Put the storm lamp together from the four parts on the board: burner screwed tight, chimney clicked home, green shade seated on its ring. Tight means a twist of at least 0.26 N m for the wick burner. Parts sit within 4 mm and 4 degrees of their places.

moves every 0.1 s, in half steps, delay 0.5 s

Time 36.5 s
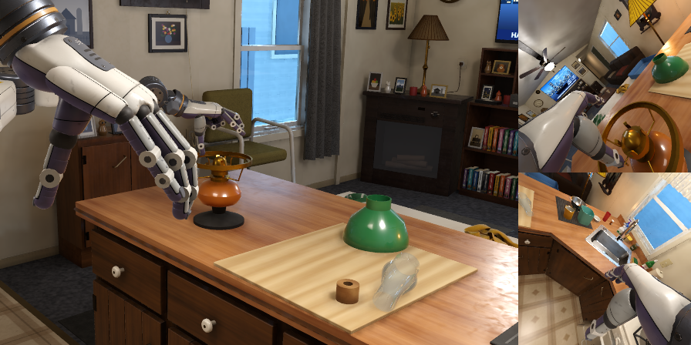C514 R469538377500600500600500502096t515488623i521606624m504606625r487607622l472604602e376507333 L477579645540589522416545470096t515512623i524396625m506393626r490460566l478461559e361545599

L500502500
hold
hold
hold
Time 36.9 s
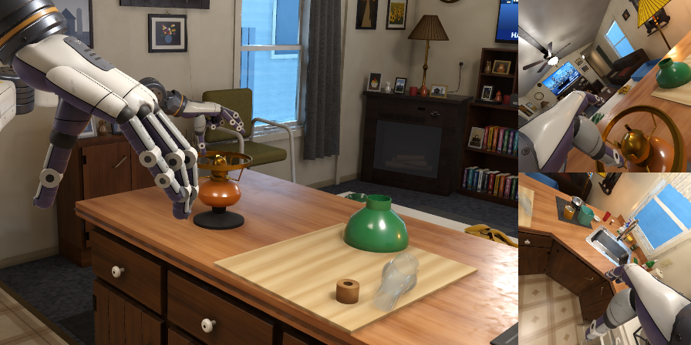C514 R469538377500600500600500502096t515488623i521606624m504606625r487607622l472604602e376507333 L477579646543589518419546465096t515512623i524396625m506393626r490460566l478461559e360545599

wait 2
L500522500
L500544500
L502554500
L503548506
L514534528497498506500
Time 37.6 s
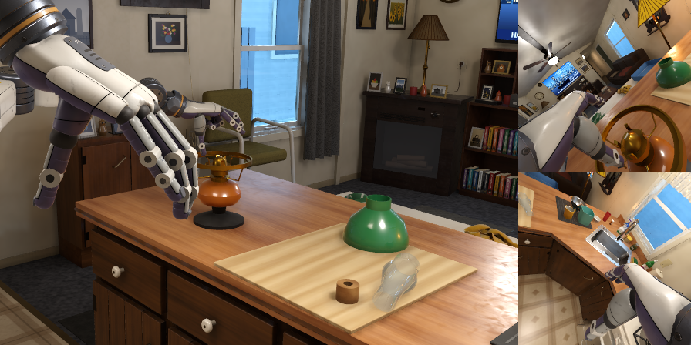C514 R469538377500600500600500502096t515488623i521606624m504606625r487607622l472604602e376507333 L477579646542589519419546465096t515512623i524396625m506393626r490460566l478461559e360545599

L528524548494498515500
L545516551491500521500
L556516544488500525500
L563516525488500525500
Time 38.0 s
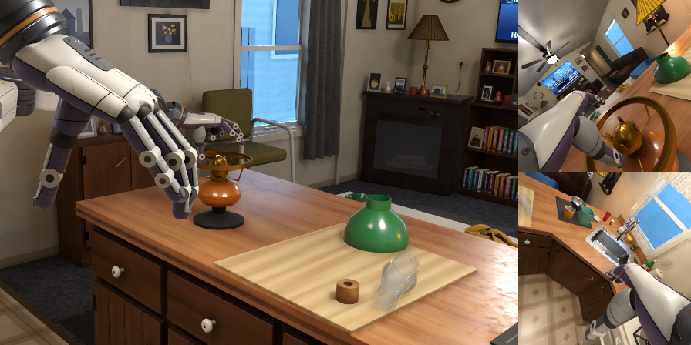C514 R469538377500600500600500502096t515488623i521606624m504606625r487607622l472604602e376507333 L477588646542589519418546465096t515512623i524396625m506393626r490460566l478461559e361546599

L566514505491500523500t499498501
L565508483493500519500
L557502468496500516500t500497501
L541500455e526494489
